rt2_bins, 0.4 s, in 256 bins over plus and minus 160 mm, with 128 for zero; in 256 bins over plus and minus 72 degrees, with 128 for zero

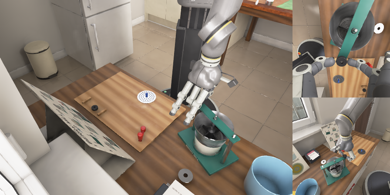R 598 48 920, 0 0 -100, 84 -54 0, 33, tips 0 -30 158, 30 125 157, 0 27 160, -30 124 157. Base. Camera 1193 -23 1461, -72 -16 -68, -22 98 -1

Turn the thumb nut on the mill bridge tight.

0 129 128 128 128 127 186 199 128 128 128 128 128 128 128 128 128 128 128 128 128 128 128
